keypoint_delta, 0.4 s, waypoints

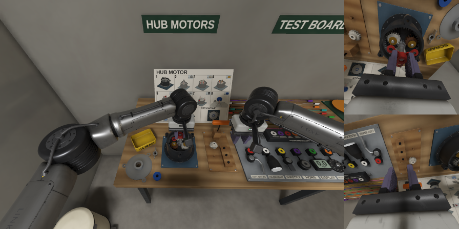R 252 428 292, 0 100 0, -100 0 1, 28. L 34 468 340, 0 100 0, -100 0 1, 23. Base. Head 0 46. Camera 612, 0 72 70, 100 0 0

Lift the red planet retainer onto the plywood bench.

R500500500 L489477466522500498477500498 B500499500 E501500
